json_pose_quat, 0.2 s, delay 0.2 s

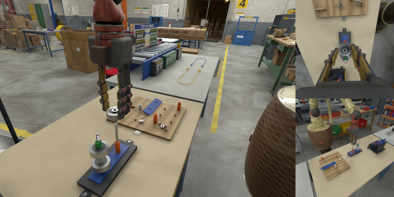R 477 406 177, 1 1 -100, -94 -34 -1, 47. Base. Camera 145 611 396, 63 -63 -45, -70 -72 3
{"arm": {"position": [0.477, 0.406, 0.177], "rotation": [0.004, -0.820, 0.573, -0.001], "gripper": 0.047}, "base": [0.000, 0.000, 0.000]}

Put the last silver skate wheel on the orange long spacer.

{"arm": {"position": [0.477, 0.407, 0.169], "rotation": [0.004, -0.820, 0.573, -0.002], "gripper": 0.039}}
